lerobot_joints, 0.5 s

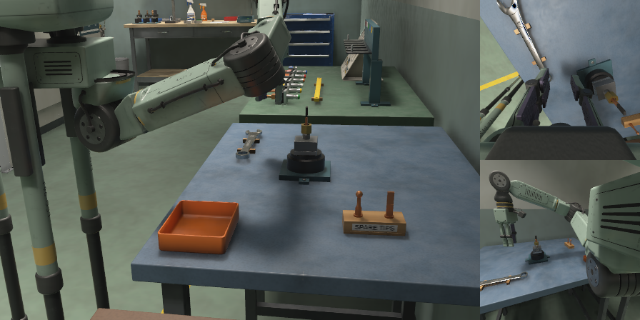R joints 22 109 -66 104 116 -107 28, 581 243 1032, 0 1 -100, 88 -48 0, 38. Torso joints 603. Base. Camera 564 -1074 1292, -5 95 -32, 100 4 -2
{"j1.pos": 22.2, "j2.pos": 109.3, "j3.pos": -65.6, "j4.pos": 103.7, "j5.pos": 115.8, "j6.pos": -107.2, "j7.pos": 28.4, "grip.pos": 32, "t1.pos": 603.3, "forward.pos": 0.0, "left.pos": 0.0, "turn_left.pos": 0.0}

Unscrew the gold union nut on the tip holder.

{"j1.pos": 34.7, "j2.pos": 111.3, "j3.pos": -64.2, "j4.pos": 96.8, "j5.pos": 116.1, "j6.pos": -111.1, "j7.pos": 36.3, "grip.pos": 32, "t1.pos": 603.0, "forward.pos": -0.1, "left.pos": 0.0, "turn_left.pos": 0.0}
